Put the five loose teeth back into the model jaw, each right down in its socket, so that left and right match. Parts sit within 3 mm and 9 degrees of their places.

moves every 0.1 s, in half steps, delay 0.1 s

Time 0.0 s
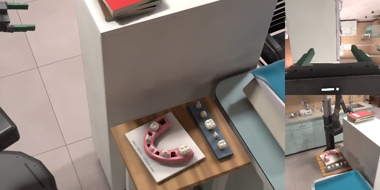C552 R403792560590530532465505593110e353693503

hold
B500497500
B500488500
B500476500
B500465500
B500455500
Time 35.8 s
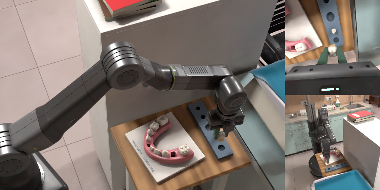C552 R569841470500600500598500522024e486737458

R428490482500582500500
R426492482500584500500
R428496482500584500500
R428500482500584502500
R430502482500584502500
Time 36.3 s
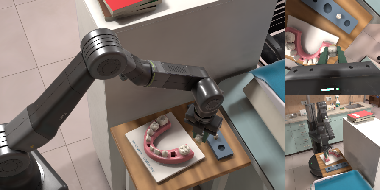C552 R549838465501600500583500444024e475723455

R432502481500578500500
R438504482500572500500
R449506486500558500500
R464508490500542502500
R479504496500522502500
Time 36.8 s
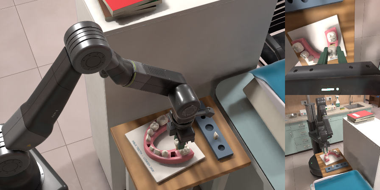C552 R533839460501600500532500405024e466715453

hold
R498498500
hold
R498500500
R500510498500502498500
R500524498500504498500
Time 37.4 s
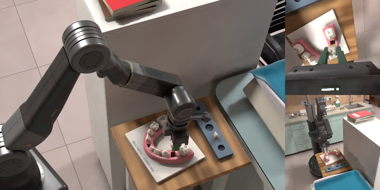C552 R530840459500600500519500402024e466715452

R500530498
R498530500
R498522500
R496516501
R496514499
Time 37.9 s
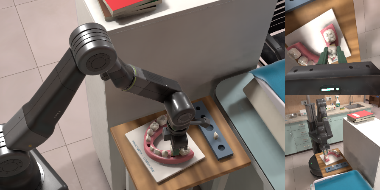C552 R530847459500600500517500401024e470718454

R498514498
R498514500
R498514500
R498514500
R498514500
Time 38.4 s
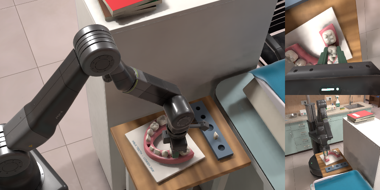C552 R530852459500600500517500401024e472721455

R498510500
R500506500
hold
hold
R498500500500500500511
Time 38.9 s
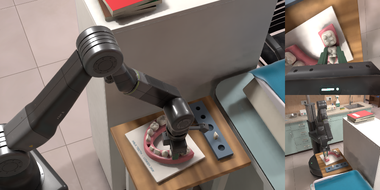C552 R530854459500600500517500401024e473722455

hold
hold
hold
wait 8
R498486500
R498470500
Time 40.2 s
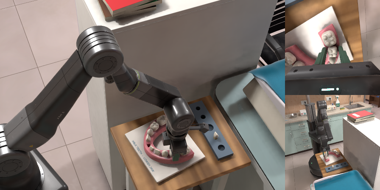C552 R530854459500600500517500401035e473722455

R498452498
R500446500500502500497
R512456508500514500500
R527474518500530500500
R546486529500546500500
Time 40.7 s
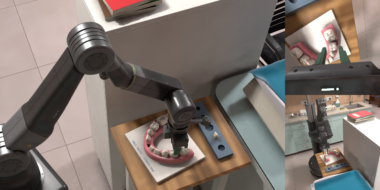C552 R531844460500600500513500401035e468717453

R559492535500558498500
R568494539500568498500
R572496542500574500500
R575502544500576500500
R574508542502576498500
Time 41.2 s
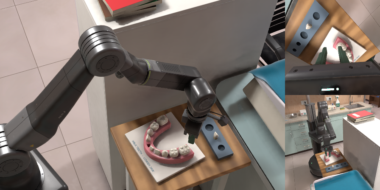C552 R546842468500600500464500407032e476725458

R570512539502572498500
R563516536500564500500
R550520530500552500500
R536520522502538498500
R518512511502520498500
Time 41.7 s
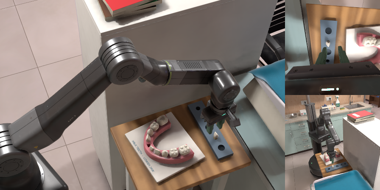C552 R565845479499600500414499448032e487741464

hold
hold
R496498501
hold
hold
